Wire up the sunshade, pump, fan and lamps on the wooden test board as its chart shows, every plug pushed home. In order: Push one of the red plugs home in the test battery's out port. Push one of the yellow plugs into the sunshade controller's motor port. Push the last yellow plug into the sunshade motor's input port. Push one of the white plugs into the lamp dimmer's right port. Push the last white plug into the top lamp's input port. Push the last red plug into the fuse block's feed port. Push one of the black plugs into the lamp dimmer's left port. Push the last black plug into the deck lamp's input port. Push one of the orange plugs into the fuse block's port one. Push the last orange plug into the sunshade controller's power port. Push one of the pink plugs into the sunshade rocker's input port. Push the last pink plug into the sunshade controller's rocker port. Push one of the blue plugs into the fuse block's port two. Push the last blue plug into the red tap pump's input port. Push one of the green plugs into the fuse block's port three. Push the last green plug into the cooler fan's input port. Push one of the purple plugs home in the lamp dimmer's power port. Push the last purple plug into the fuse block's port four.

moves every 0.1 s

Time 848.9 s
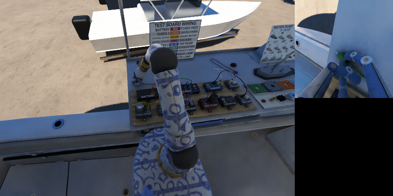C555 R482657398457590507589544486019t500528601i512503644m489503644e516559325 E492555

hold
R502487499500497498500
R505472499500493495500
R508460498500490493500
R511452498499488492500
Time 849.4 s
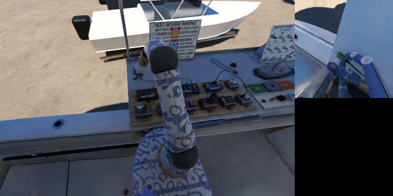C555 R484644397463593503593537496019t500528601i512503644m489503644e516555322 E492555

R515447497500485490500
R520446496500483489500
R528449493501481489500
R535454492502478489500
R542461490503476489500
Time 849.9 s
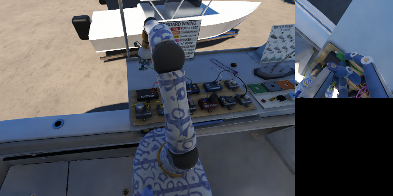C555 R499618394482598496594518530019t500528601i512503644m489503644e518550316 E492555

R547467489503476489500
R549469487504475490500
R550469487505475491500
R551470487506475491500
R551471487506475491500
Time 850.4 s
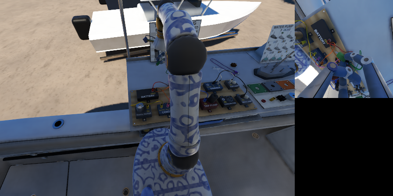C555 R526601387500600502572498570019t500528601i512503644m489503644e526541306 E492555

R551471487507475492500
R551472486508475493500
R552475483508475494500
R553480480508475495500
R553488476509475496500
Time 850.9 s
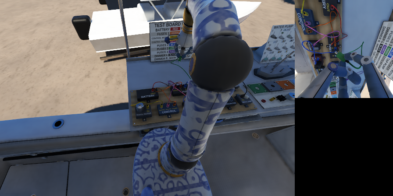C555 R551589379506598517536482591019t500528601i512503644m489503644e535533288 E492555

R552495471509476497500
R550501467508477498500
R549505466508477499500
R549508466507477500500
R549509465507477500500
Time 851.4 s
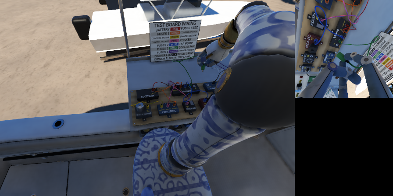C555 R580591360495594535489465593019t500528601i512503644m489503644e540530270 E492555

R549509465507477501500
R550510466507476502500
R551514470507476502500
R551519474508476503500
R550526481508475504500
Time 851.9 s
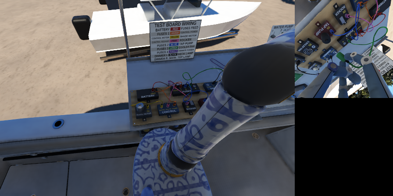C555 R606598343473587542454450574019t500528601i512503644m489503644e548532280 E492555

R549533490507474505500
R546540499507476506500
R541545505507477506500
R535549509506479506500
R529551513505481506500
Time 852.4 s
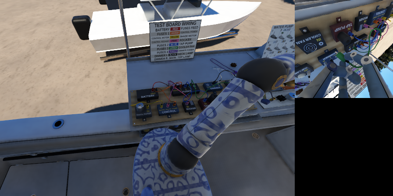C555 R627621343447578534435437542019t500528601i512503644m489503644e580553302 E492555

R520549516504485506500e542553519
R511544516503488505500e530546513
R504535515502492503500e521533505
R502526511501495502500e513523502
R500514507
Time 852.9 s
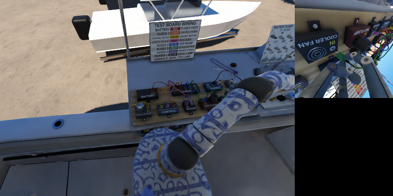C555 R632640350435572526434430528019t500528601i512503644m489503644e597576308 E492555

hold
hold
hold
hold
hold
R500504499501500500500
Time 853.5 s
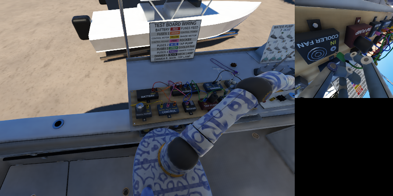C555 R632641350436572526434431528019t500528601i512503644m489503644e597577308 E492555

R500508498
R500509498
R501507499
R502504499
R503502498500500499500
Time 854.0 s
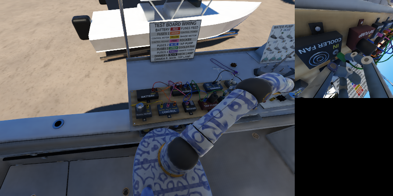C555 R632644350436572527434430527019t500528601i513504644m489504644e598578308 E492555

R506501498499500497500
R508500497498500495500
R508500497496501492500
R507500497495501489500
R504500499496500489500
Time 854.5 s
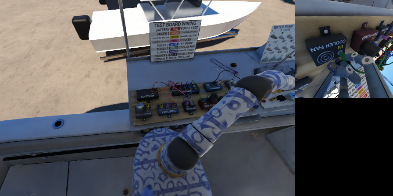C555 R635644348445580524427440531020t500528601i513506644m489505644e595574309 E492555

R501500500497499491500
R501500500498500495500
hold
R501501499499500499500
hold
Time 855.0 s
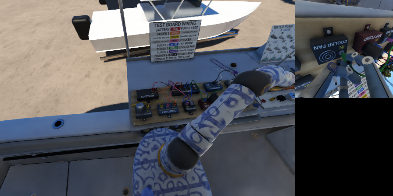C555 R636644348451585521422447533020t500528601i513506645m489505644e592570310 E492555

R501501500
hold
hold
hold
R501503500
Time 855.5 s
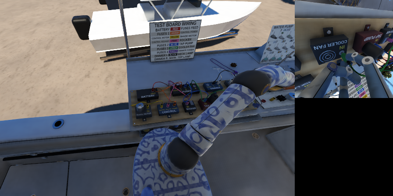C555 R636644348451585521422447533020t500528601i513506645m489505644e592570310 E492555

R500505500
R500506500
R500507501
R501508501
R501509500
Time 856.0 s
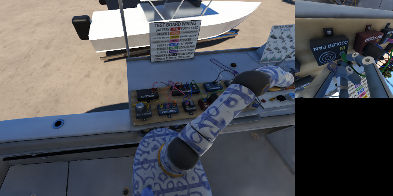C555 R636645348451585521422447532021t500528601i513508644m489507644e592571311 E492555

R500510500
R500510501
R500510501
R499511501
hold
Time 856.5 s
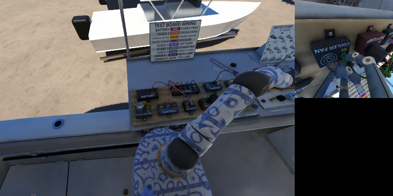C555 R636647348451585521422447532021t500528601i513508644m489507644e592572311 E492555

hold
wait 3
Ri507504500m492505499
Rt500500501i508505499
Ri508505498m492504498
Rt500500502i507504499m493504500
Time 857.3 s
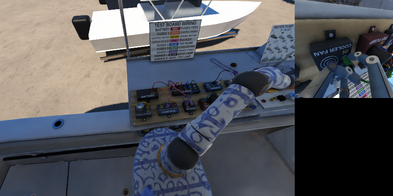C555 R635649348451585521422447533031t500528601i519511642m483510642e592572311 E492555

Ri500500502m499500502
Rt500500501i496497503m503498503
Ri494496502
Ri497497502m503498502
Ri499499502m501499502
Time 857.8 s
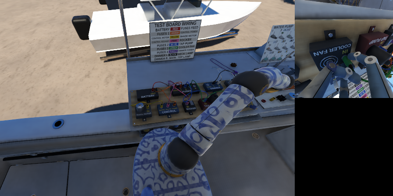C555 R635649348451585521422447533029t500529602i517510645m483510645e592572311 E492555

hold
Rm500500501
hold
R501499500
R504488499
R508475498499501499500
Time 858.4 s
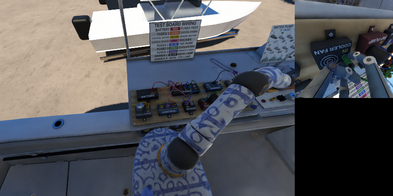C555 R636647348452585521422447533029t500528602i517510647m483510647e592572310 E492555

R510463500497504494500
R510455503495508489500
R502449506492511484500e466468503
R492450507490512482500
R471464504492510486500
